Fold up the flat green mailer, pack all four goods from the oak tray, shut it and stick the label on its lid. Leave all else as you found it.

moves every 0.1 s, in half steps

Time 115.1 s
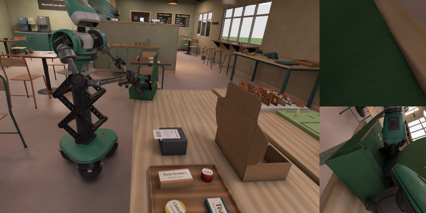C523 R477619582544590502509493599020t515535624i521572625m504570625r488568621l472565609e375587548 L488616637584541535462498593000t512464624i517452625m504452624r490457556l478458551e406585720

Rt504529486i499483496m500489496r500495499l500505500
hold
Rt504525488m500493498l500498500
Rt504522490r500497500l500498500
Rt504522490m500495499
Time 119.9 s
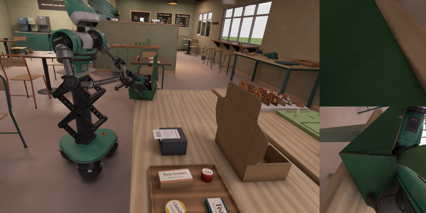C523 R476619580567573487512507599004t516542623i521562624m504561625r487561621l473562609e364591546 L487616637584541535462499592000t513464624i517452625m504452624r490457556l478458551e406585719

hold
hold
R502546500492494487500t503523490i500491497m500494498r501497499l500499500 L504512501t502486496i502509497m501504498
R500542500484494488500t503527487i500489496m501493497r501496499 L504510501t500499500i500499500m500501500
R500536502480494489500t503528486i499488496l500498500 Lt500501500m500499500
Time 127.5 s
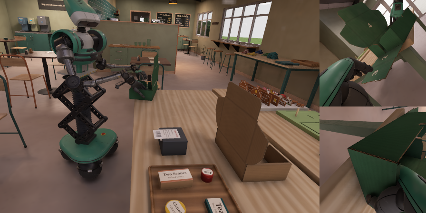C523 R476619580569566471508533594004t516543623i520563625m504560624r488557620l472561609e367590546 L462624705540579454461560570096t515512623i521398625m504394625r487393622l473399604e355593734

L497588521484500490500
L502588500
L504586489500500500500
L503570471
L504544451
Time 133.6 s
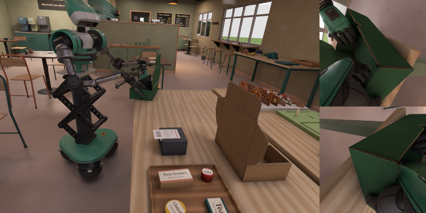C523 R476619580569566469509535593003t517543623i520563625m504560624r488556620l472561609e367590546 L480617645545589500514494599022t514472624i521435624m504436624r488436622l472434609e403587721

L504516499t504476492i499507498
L504514499494500503500t504475492i500508498m500502499
L504512499492500503500t504475491i500509498
L504512501490500504500t504475491i500510498m500503499
L504512501490500504500t504474491i499511497m500504499
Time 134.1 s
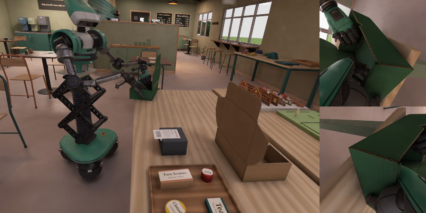C523 R476619580569566469508535593003t517543623i520563625m504560624r488556620l472561609e367590546 L480617646544590494514499599021t514470623i521433625m504435624r488436622l472434609e402587722

L504510501490500502500t505474490i499513496m500505498
L504508501490500502500
L504508501490500502500
L504506499490500504500
L504504499490500504500i500514496m500507497
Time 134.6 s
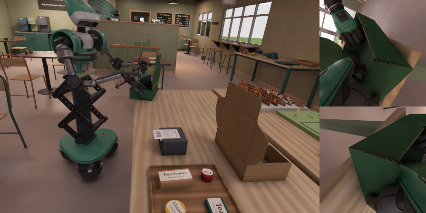C523 R477619580569566469508535593003t517543623i520563625m504560624r488556620l472561609e367590546 L480617647542590487514508599019t513468622i520434625m504435624r488436622l472434609e400588723

L504504499492500501500
R500520500
hold
hold
L504502499500500500500
hold
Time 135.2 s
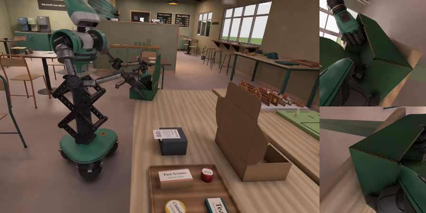C523 R476619580569566469509535593003t517543623i520563625m504560624r488556620l472561609e367590546 L480617647542589485514510598018t514467622i521434625m504435624r488435622l472434609e399588724

Lt506478492m501508497r500501499
L502502498
L502502500500500500500
hold
hold
hold
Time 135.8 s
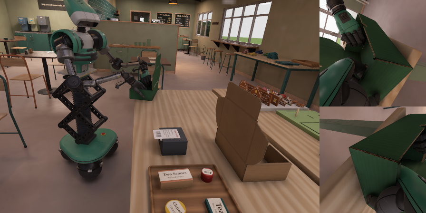C523 R477619580569566469509535593003t517543623i520563625m504560624r488556620l472561609e367590546 L480617647542589485515509598018t514467622i521434625m505435624r488436621l472434609e399588724

L501504496508498501500t505480493i499513496
L501506494516498499500t502491498i499506499m500503499
L501506492522500498500t500501500i500499500m500499500r500499500
L501506494522500498500l500499500
L503506495516500497500t500500499i501498500m500497500r500497500l500498500
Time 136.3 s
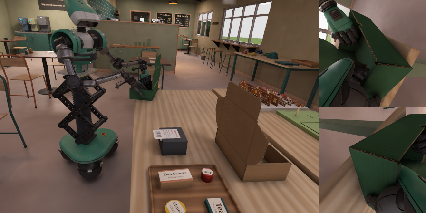C523 R477619580569566469509535593003t517543623i520563625m504560624r488556620l472561609e367590546 L480617646544590498514496599022t513470623i521432625m505434624r488435621l472434609e402586722

L504506497506500499500t501500499i500498500m500497500r500497500l500496500
L502504500t501501499i500497500m500496500r500496500l500496500
Li500497500m500498500
hold
hold
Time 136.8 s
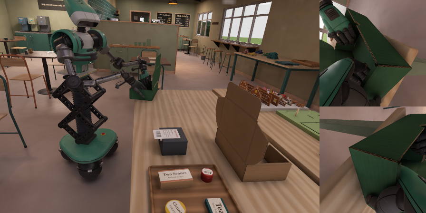C523 R477619580569566469509535593003t517543623i520563625m504560624r488556620l472561609e367590546 L480617646544590500514493599028t514472622i521427625m504430624r488431621l472429609e403586722

Lt501501501i500498500m500498501l500501500
L503502504492500501500t501506502i500499500m500503501r500504500l500505500
L503504508486500502500
L504504510482500503500t501499501i500503500m499500500r500501500l500499500
L506504509482500503500t502484497i500509499m500503499l500497500
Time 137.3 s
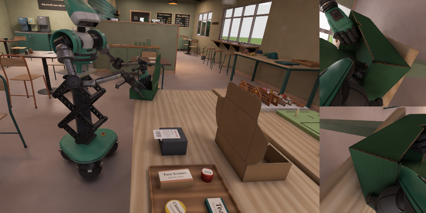C523 R477619580569566469509535593003t517543623i520563625m504560624r488556620l472561609e367590546 L480618647543590492514502599034t515477624i521426625m504430626r487433621l472433609e400587723

L505502505488500502500t503472491i499515497m500506497r500501500
Lt503473490i499515496m500508497r500504499
Lt502478491i499517495m500510497l500501500
Lt502479492r500505499l500503500
Lt502478492i500517496m500510498l500504500
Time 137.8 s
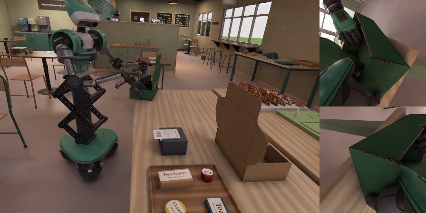C523 R477619580569566469509535593003t517543623i520563625m504560624r488556620l472561609e367590546 L480618647542590487515507599019t516465622i521430625m504431625r487434621l472431609e399587724

Lt502478491i500517496m500510497
Lt502477490i500517495m501510497r501504499l500503500
hold
Lt502476490m501509497l501502500
hold
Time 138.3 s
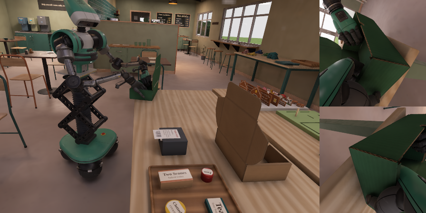C523 R477619580569566469509535593003t517543623i520563625m504560624r488556620l472561609e367590546 L480618648543590488514507599014t516464622i522434624m505435625r488436621l472436609e399587724

hold
L501500494508500499500t501479491i499512497m500507498r500503499l500501500
L501500492514500500500t500491497i499505499m500503499r500501500
L500500488518500499500t500501500i500499500m500499500r500499500l500499500
L500500488518500499500t500501500i500498500m500498500r500498500l500498500
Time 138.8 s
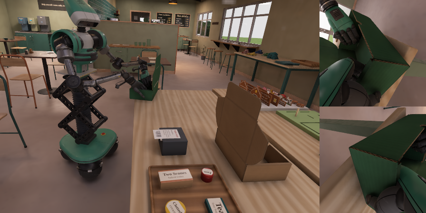C523 R477619580569566469509535593003t517543623i520563625m504560624r488556620l472561609e367590546 L480618647543590495514499599014t517465623i521435624m505436624r488437621l473437609e401586723

L500500490512500498500t500501499i501497500m500497500r500497500l500497500
Lt500500499i500496500m500496500r500496500l500497500
Lt499501499i500495500m500495500r500495500l500495500
L502500498i500498500m500497500
Li500501500
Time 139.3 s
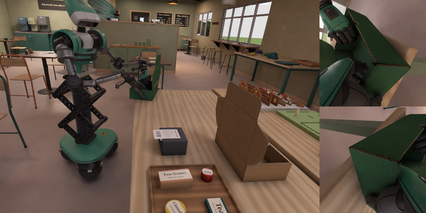C523 R477619580569566469509535593003t517543623i520563625m504560624r488556620l472561609e367590546 L480618646544590500514493599025t517470623i522430624m505431624r488431621l473432609e403586722

hold
Lt498505502i499499501m499501501r500501501l500503500
L503502504492500501500i499502501m499503501r500503501l500505500
L503502506486500502500m500504501r500504501l500505500
L504504510482500503500t500502500i500504500m500505500r500505500l500506500
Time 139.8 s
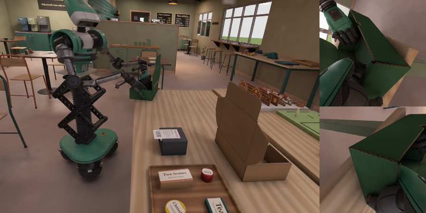C523 R477619580569566469509535593003t517543623i520563625m504560624r488556620l472561609e367590546 L480617647544590494514500599027t515475624i521433625m504433626r488433622l472435609e401586723

L503504508482500503500i500505500m500506500r500505500l500506500
L503504506488500502500i500505500m500506500r500506500l500506500
Lt500499500i500501500m500501500l500502500
Lt500491498i500503498m500502498l500499500
Lt502480495i500509497m500505497r500504499
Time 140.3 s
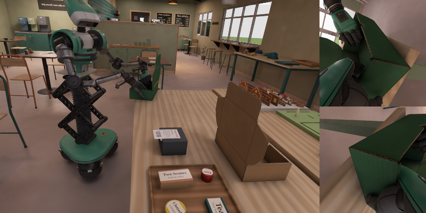C523 R477619580569566469509535593003t517543623i520563625m504560624r488556620l472561609e367590546 L480618647543590487514507599020t515471623i521436625m504436625r488438622l472439610e399587724

Lt503471490i500514495m501508496r500505498
Lt503476491i499515495m501508497r500506498
Lt502476490i499516494m501510496l501503499
Li499516495m500510497
Lr501506498
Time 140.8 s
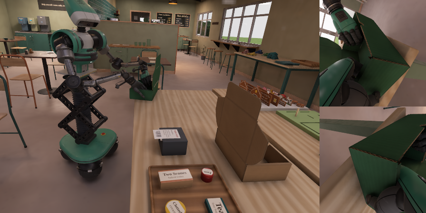C523 R477619580569566469509535593003t517543623i520563625m504560624r488556620l472561609e367590546 L480618648543590488514507599007t516463622i520442624m504441624r487441621l473441609e399587724

Lt503477490i500514495m500509497l500501500
Lt503477491
Li500512496l500501500
Lt503477490i499512496m500507498l500502500
hold
Lt502478491i499511496
L502502498503500491500t502481492i499509496m501506497r500503499l500503499
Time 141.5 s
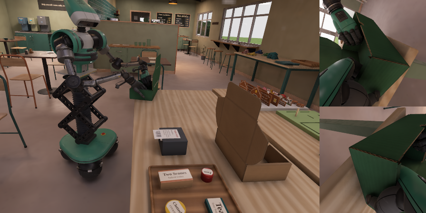C523 R477619580569566469509535593003t517543623i520563625m504560624r488556620l472561609e367590546 L480618648543590488514507599004t516462622i521444624m504443625r488442621l472441609e399587724

L500502498505500481500t501483494i499508497m501505498
L498504498508500476500t501485494i499507497r500502499
L500504500508498474500m500504498l501501500
L500506500508498474500t501486495i500507498
L500506500508500476500t501487496i500507498r500501500
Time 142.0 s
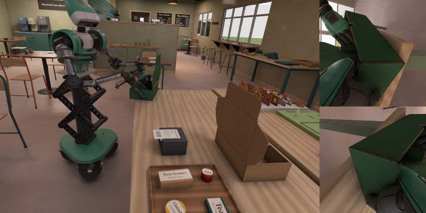C523 R477619580569566469509535593003t517543623i520563625m504560624r488556620l472561609e367590546 L480618648560580493514498599004t516462622i520443624m504442625r488442621l473443609e395588728

L500510502507500481500t501488496
L500514502504500485500t501486495i500509497m500507498
L502518502501500492500
L502524502501500494500
L502528502501500496500
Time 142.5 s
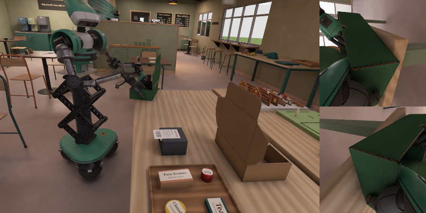C523 R477619580569566469509535593003t517543623i520563625m504560624r488556620l472561609e367590546 L480618648569572495514494599004t515462623i521443625m504443626r488443621l473443609e391589729

L503534504501500496500
L503538504501502496500
L503542504501502494500
L503542504
hold
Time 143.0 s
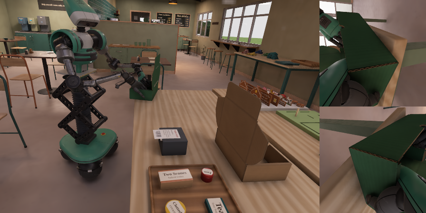C523 R476619580569566469509535593003t517543623i520563625m504560624r488556620l472561609e367590546 L480619648570571495513494599004t514463623i521444624m504444626r488443621l473443609e391589729

hold
R502514500t502524488i501488496l500499500 L503532506
R500510500t501522490i501489497m500495499 L503524506
R500508500t501520491i501490497m500496499 L503516504
Rt501519491l500501500 L503510504
Rt500518492i500491497m500496498 L503508504
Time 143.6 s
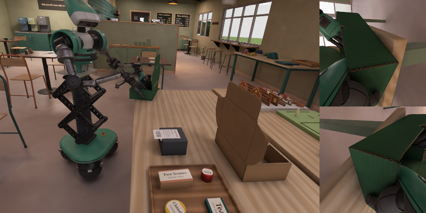C523 R476619580569566469509535593004t517543623i520564625m504560625r488556620l472560609e367590546 L480619648570571495514493599005t514463623i521443625m504444626r488443621l473443609e391589729

Rr500501500
Rt500517493
Ri500492498l500499500
Rt500516493 L503510504
B501497501
B503490502
B506482504
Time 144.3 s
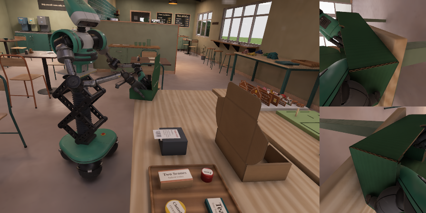C523 R476619580569565469508535593004t517543623i520564624m504560625r488557620l472560609e367590544 L480619648571570495513493599005t515463623i521443625m504444626r488443621l473443609e390589728

B508475506
B510469508
B512462509
B515456510
B517451512
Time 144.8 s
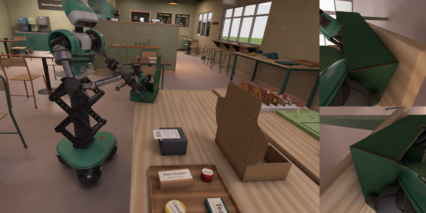C523 R480619566570565471506536593004t517543623i520564625m504560625r488557620l472560609e372590527 L482618634571570497511493599005t515463623i521444625m504444626r488443621l473443609e390589712

B518446513
B519441514
B521438515
Lt501484495i499509497r500501500 B522435517
R505510495 B523432517
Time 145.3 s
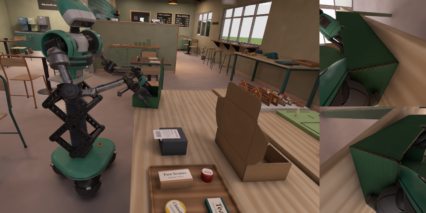C523 R489619541571565475501535594004t517543623i520564625m504560625r488557620l472560609e383590497 L487619609571570501506493600005t515463623i521444625m504444626r488443621l473443609e391589682

Rt499515494l500501500 B524430517
B524429517
B524429518
B523430518
B523431517
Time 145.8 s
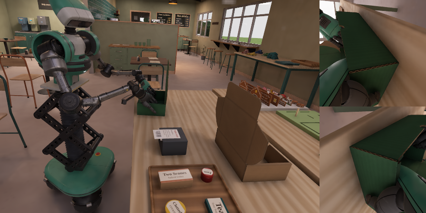C523 R500619512573565479495535593004t517543623i520564624m504560624r488557620l473561609e397590462 L494619579571570506499493600005t515464624i521444625m504444626r488444621l473443609e393589647

B523433516
B522435516
B520439516
B519443514
B517448513
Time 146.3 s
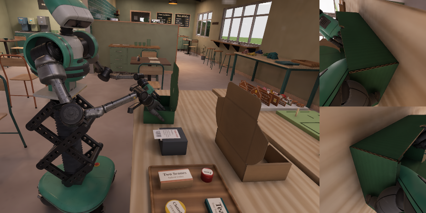C523 R512619487574566484489535593004t517543623i520564624m504560624r488557620l473561609e412590430 L502619554571570510493493600005t515464624i521444625m504444626r488444621l473443609e398589615

B516453511
B514459510
Lt501483493r500501500 B512465508
B509472507
B507479506
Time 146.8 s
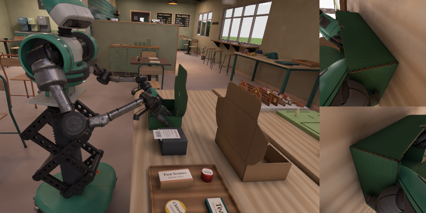C523 R521619471574566486486535593004t517543623i520564624m504560624r488557620l473561609e423590412 L508619538570570512490493599004t514464623i521444625m504444626r488444621l473443609e401589596

B504486504
B502493502
hold
hold
R502500502500500500500 L502502502500500500500
